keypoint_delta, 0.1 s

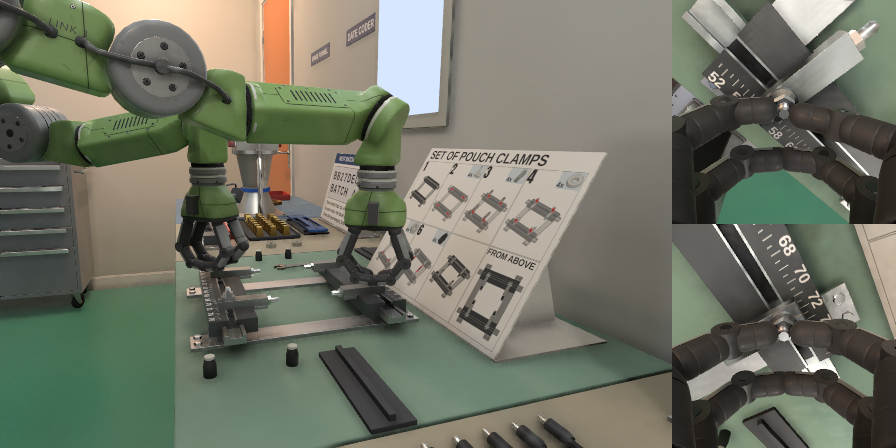R 61 215 673, 0 100 0, 99 0 -17, 7, tips 19 -11 131, 18 12 132, -18 5 129, -18 -5 129. L -212 218 749, 1 100 0, 91 0 -41, 7, tips 16 10 129, 18 -12 131, -18 -5 129, -18 5 129. Base. Camera 273, 0 18 98, 100 -1 0

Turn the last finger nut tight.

R497501500508501501494501498t500523479i500463462m500469469r500531468 L498501501493501500507501499t503477481i496536460m500531469r500468467 B500500500
